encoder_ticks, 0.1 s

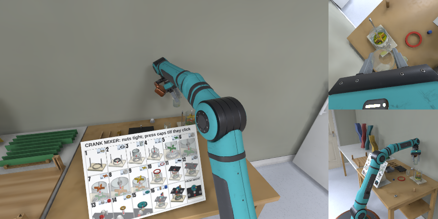R joints -23 24 65 -24 109 -55, 798 225 1017, -13 -48 -86, -96 27 0, 51. Base. Camera -66 252 1393, 88 6 -47, 7 -100 -1
1781,2323,2790,1771,3286,1425,51,0,0,2048

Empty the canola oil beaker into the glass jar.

1712,2303,2815,1756,3259,1378,41,0,0,2048
